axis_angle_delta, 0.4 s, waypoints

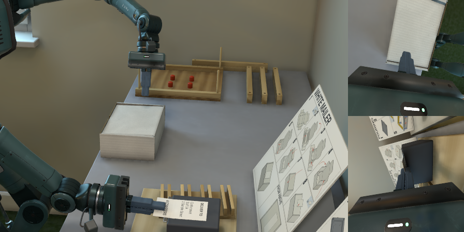R 647 -481 886, 100 -1 -6, -6 0 -100, 0. L 529 91 931, 0 -41 -91, -100 -1 0, 0. Base. Camera 778 -1554 1575, -9 91 -40, 99 11 2

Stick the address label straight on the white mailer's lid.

right position: -2.2 1.0 2.9; rotation: -0.89 0.45 0.03 0.2
left position: 0.0 0.0 0.0
base: 0.0 0.0 0.0
